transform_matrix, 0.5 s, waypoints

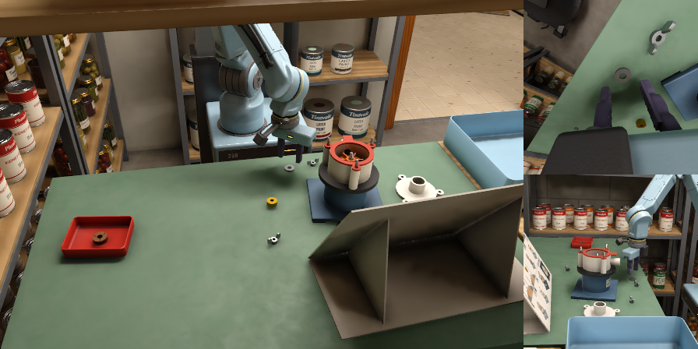R 440 55 44, 0 -1 -100, 62 78 -1, 38. Base. Camera 1390 -173 721, -78 14 -61, 17 98 1
matrix: -0.783 0.622 -0.004 0.440 0.622 0.783 -0.008 0.055 -0.002 -0.009 -1.000 0.044; gripper: 0.038
base: 0.000 0.000 0.000

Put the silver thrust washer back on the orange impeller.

matrix: -0.788 0.615 -0.003 0.442 0.615 0.788 -0.008 0.058 -0.003 -0.008 -1.000 0.015
